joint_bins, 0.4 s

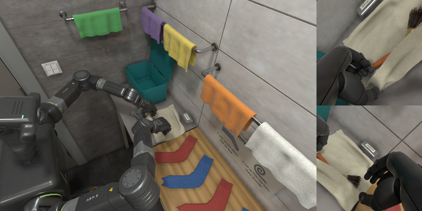R joints 121 15 -117 95 -117 48 -93, 576 44 942, 14 14 -98, 96 24 17, 26, tips 15 26 125, 21 67 125, 4 67 125, -13 67 121, -28 70 109. L joints 98 47 -95 97 64 -65 48, 583 216 871, -6 7 -100, -99 13 7, 30, tips 15 -26 124, 21 -71 125, 4 -71 125, -12 -69 122, -28 -71 109. Torso joints 216. Base. Camera 310 -476 1755, 30 61 -73, 90 -44 0

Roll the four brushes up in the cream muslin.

128 128 128 128 128 128 128 69 128 128 128 128 128 128 128 128 128 128 128 128 128 128 128 128 127 128 126 128 129 127 52 128 129 129 128 132 128 128 134 128 128 132 128 128 132 128 128 128 128 128
